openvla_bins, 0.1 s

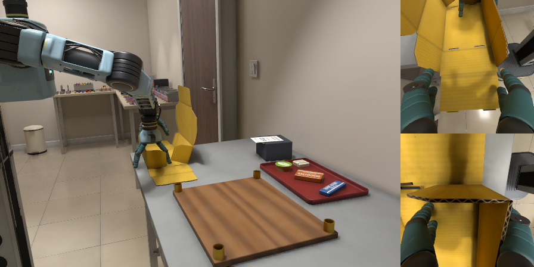R -191 111 1202, 3 97 24, -96 9 -27, 112, tips 19 -66 131, 19 66 131, -19 66 131, -19 -66 131. L -227 3 1477, 24 87 -43, -97 17 -19, 112, tips 18 66 131, 19 -66 131, -19 -66 131, -19 66 131. Base. Camera 401, -4 -97 -24

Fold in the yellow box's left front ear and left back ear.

128 128 128 128 128 128 231 128 128 128 128 128 128 128 128 128 128 128 128 129 134 127 128 128 128 255 128 128 128 128 128 128 128 128 128 128 128 128 128 128 128
